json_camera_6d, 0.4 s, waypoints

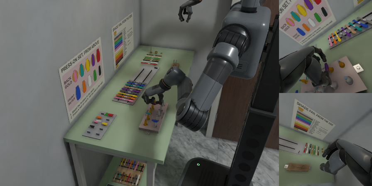R 296 -479 1553, 1 84 54, -75 -35 56, 22, tips 17 28 124, 25 66 125, 6 66 124, -13 40 66. L 68 58 1277, 0 83 55, 99 8 -11, 17, tips 17 -23 107, 26 -69 109, 6 -44 72, -13 -40 64. Base. Camera 790, 0 -84 -54
{"right": {"position": [0.296, -0.479, 1.553], "rotation": [-0.661, 0.410, -0.628, -0.750, -0.351, 0.561], "gripper": 0.022, "thumb": [0.017, 0.028, 0.124], "index": [0.025, 0.066, 0.125], "middle": [0.006, 0.066, 0.124], "ring": [-0.013, 0.040, 0.066]}, "left": {"position": [0.068, 0.058, 1.277], "rotation": [0.134, -0.549, 0.825, 0.991, 0.076, -0.110], "gripper": 0.017, "thumb": [0.017, -0.023, 0.107], "index": [0.026, -0.069, 0.109], "middle": [0.006, -0.044, 0.072], "ring": [-0.013, -0.040, 0.064]}, "base": [0.000, 0.000, 0.000]}

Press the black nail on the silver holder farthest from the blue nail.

{"right": {"position": [0.296, -0.479, 1.553], "rotation": [-0.661, 0.410, -0.628, -0.750, -0.351, 0.560], "gripper": 0.022, "thumb": [0.017, 0.027, 0.124], "index": [0.025, 0.066, 0.125], "middle": [0.006, 0.066, 0.124], "ring": [-0.013, 0.040, 0.066]}, "left": {"position": [0.067, 0.041, 1.265], "rotation": [0.134, -0.549, 0.825, 0.991, 0.077, -0.110], "gripper": 0.017, "thumb": [0.017, -0.023, 0.107], "index": [0.026, -0.069, 0.109], "middle": [0.006, -0.044, 0.074], "ring": [-0.013, -0.040, 0.067]}, "base": [0.000, 0.000, 0.000]}
